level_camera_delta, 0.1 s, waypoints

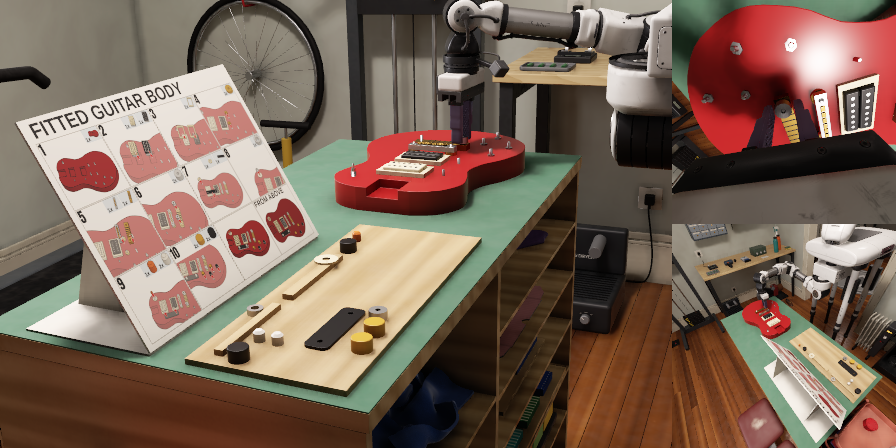R 220 384 1609, -1 100 0, -52 0 -85, 28. Base. Camera 1335, -2 32 95, 100 5 0

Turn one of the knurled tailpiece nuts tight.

R500500501500500500485 B500500500
